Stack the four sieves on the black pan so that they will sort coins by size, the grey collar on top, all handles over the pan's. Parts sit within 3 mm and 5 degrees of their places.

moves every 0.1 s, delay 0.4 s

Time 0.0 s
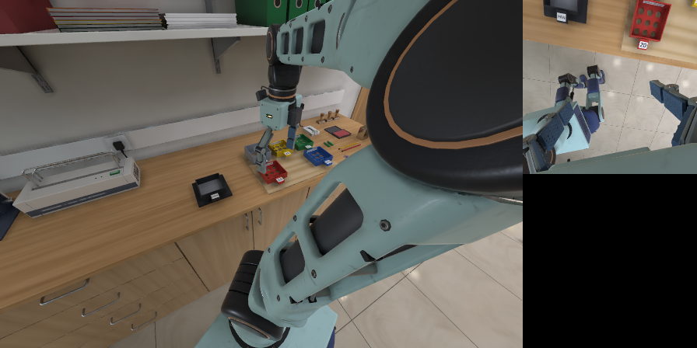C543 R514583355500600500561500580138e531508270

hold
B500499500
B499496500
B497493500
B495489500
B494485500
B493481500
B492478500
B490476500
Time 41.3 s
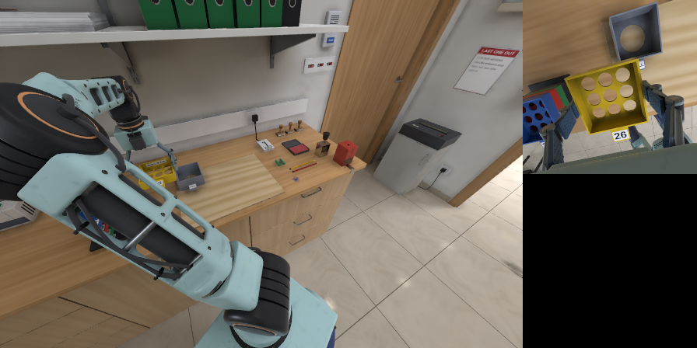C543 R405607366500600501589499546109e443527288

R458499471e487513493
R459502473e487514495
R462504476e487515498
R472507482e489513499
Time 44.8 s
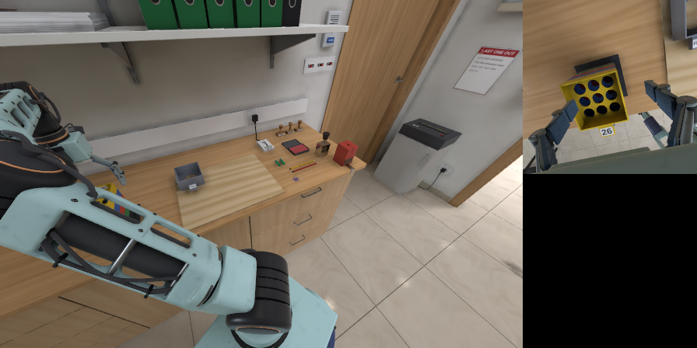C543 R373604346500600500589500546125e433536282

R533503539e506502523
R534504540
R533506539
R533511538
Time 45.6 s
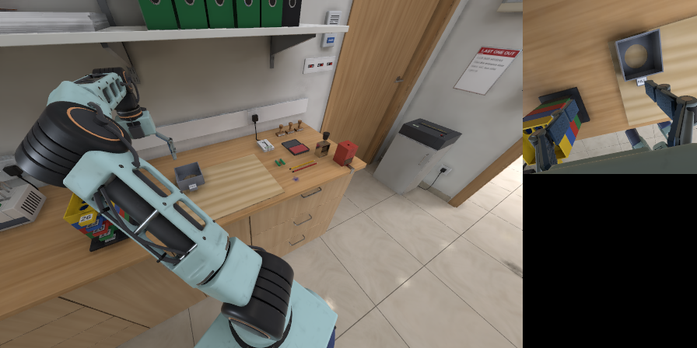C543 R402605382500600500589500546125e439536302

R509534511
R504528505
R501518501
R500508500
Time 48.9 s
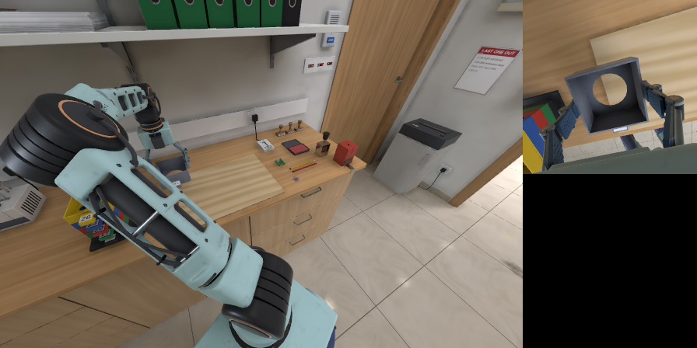C543 R413615381499600501589500546109e441531295

R469475468
R467475470
R464477472
R460481474e486513499
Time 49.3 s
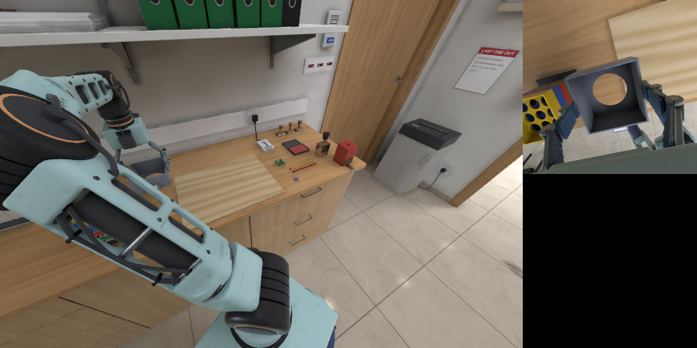C543 R402602361500600501589500546109e443526283

R457486476
R459496480
R464509485
R473518490
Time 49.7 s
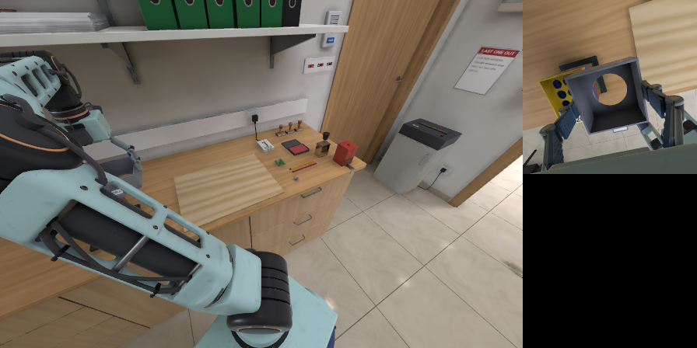C543 R387591348500600501589499546109e442527279

R486522496
R495516499
R499507500
R500501500
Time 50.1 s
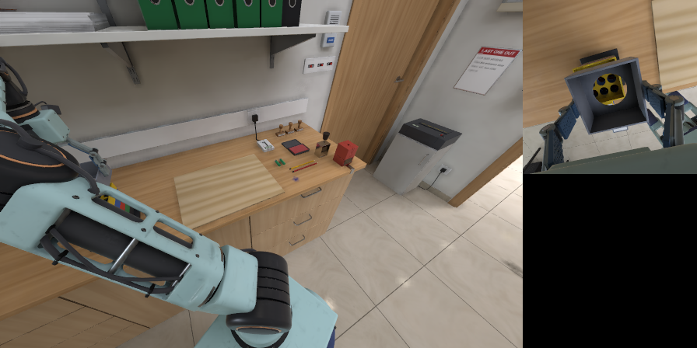C543 R370589339501600500589499546109e434535281

hold
hold
R500502501
R500504501
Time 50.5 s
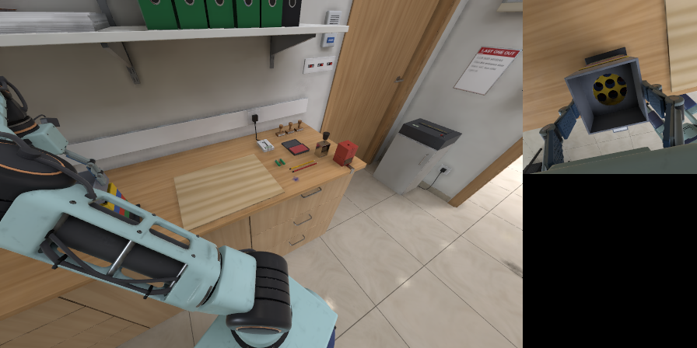C543 R366596337500600500589500546109e432537280

R500506500
R500506500
R500506500
R500506500
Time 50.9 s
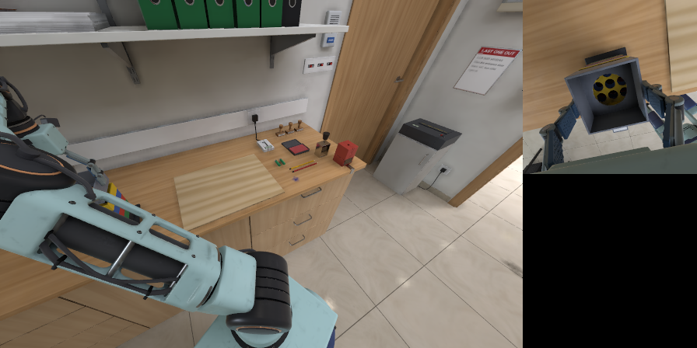C543 R366596337500600500589500546109e432537280

hold
R500501500
hold
hold
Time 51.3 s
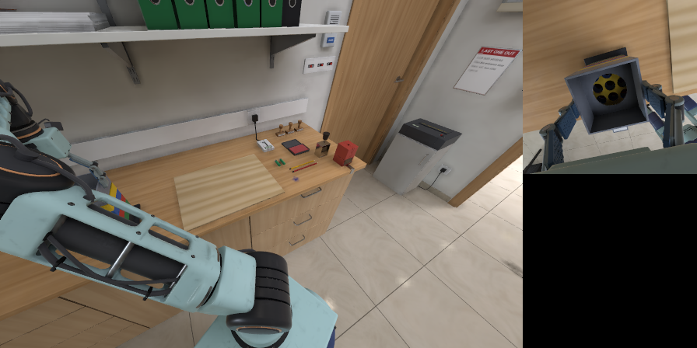C543 R366599338500600500589500546109e431538280

R500501500500500500529
hold
hold
hold
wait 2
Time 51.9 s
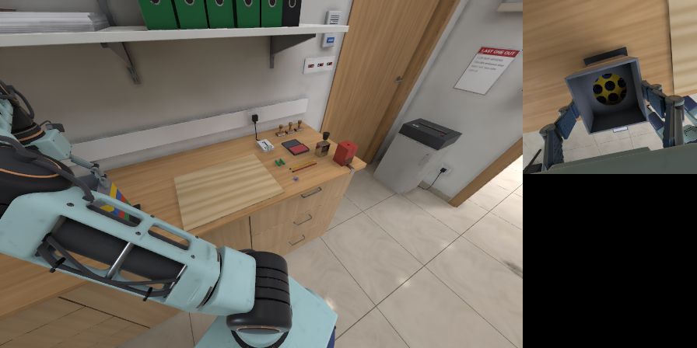C543 R366600338500600500589500546109e431538279

R500493499
R501480498
R506471490e506491494
R513467476e513482481
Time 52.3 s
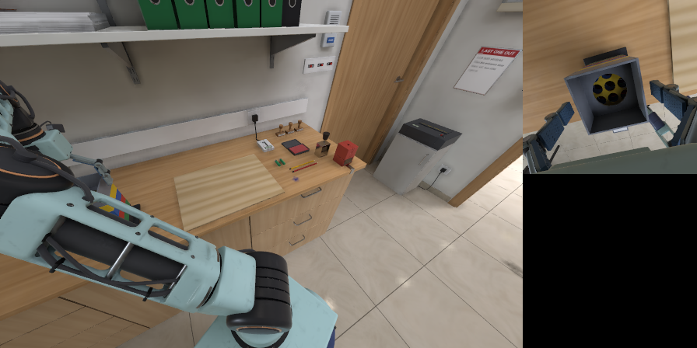C543 R366600337500600500589500546138e431538279

R517469465e519477473
R518473464
R515480470
R512486477
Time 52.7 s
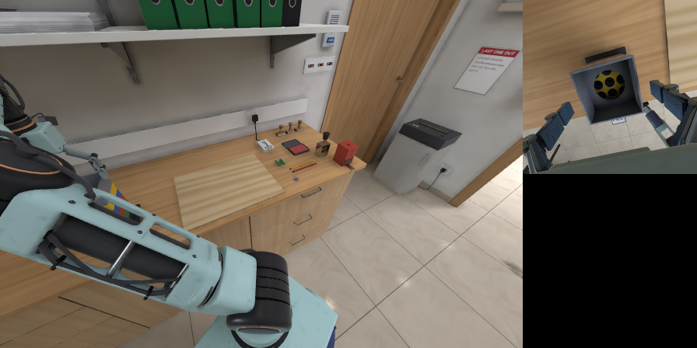C543 R367593336500600500589500546138e433536278

R508492486
R503496494
hold
hold
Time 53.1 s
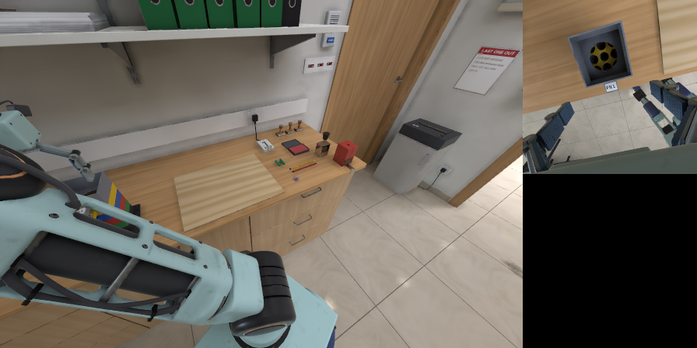C543 R374581321499600500589501546138e442526267

hold
hold
hold
hold
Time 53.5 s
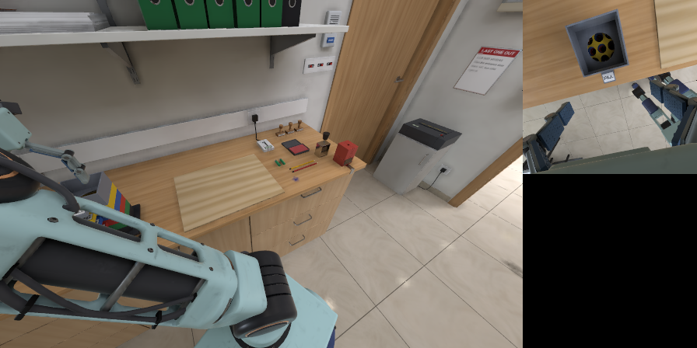C543 R376578318500600500589500546138e445524265

hold
hold
hold
hold
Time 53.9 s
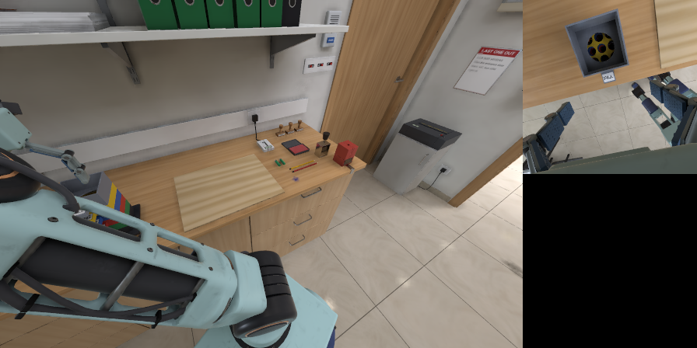C543 R376579318500600500589500546138e445524265

hold
hold
hold
hold
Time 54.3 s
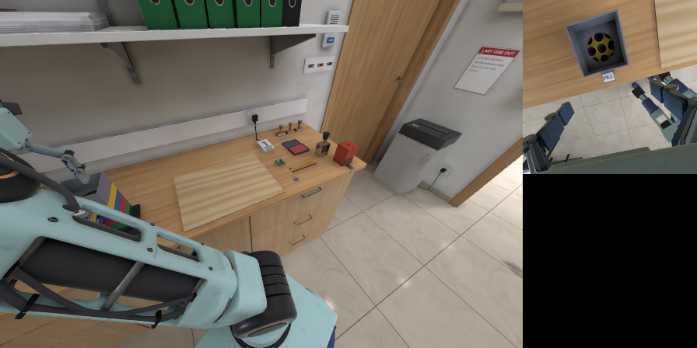C543 R376579318500600500589500546138e445524265

done
